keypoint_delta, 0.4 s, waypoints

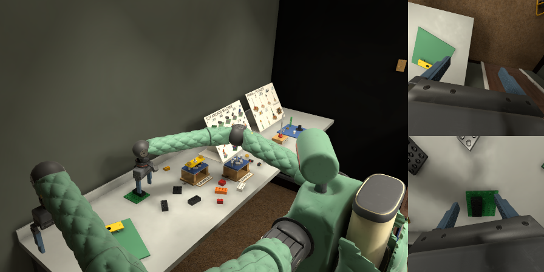R -283 937 1390, 0 100 1, -41 0 -91, 80. L -409 691 753, 0 100 0, -64 0 -77, 110. Base. Camera 1009, 1 43 90, 100 -2 0

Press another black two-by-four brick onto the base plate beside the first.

R583506442451500506548498489 L499500501501501499501501499 B500500500
